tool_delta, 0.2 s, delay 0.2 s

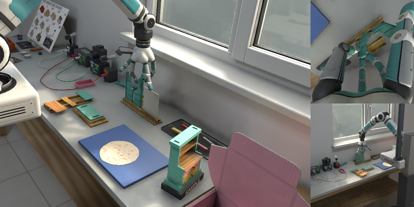R -25 536 1213, 0 100 0, 77 0 63, 25, tips 0 -21 147, 109 -35 133, 12 17 147, -12 17 147, -108 -35 133. Base. Camera 1461, 3 47 88, 100 -7 0

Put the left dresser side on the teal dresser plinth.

R501500506500500500501t500500499i504499496m500501500r500501500l496499496 B500500500
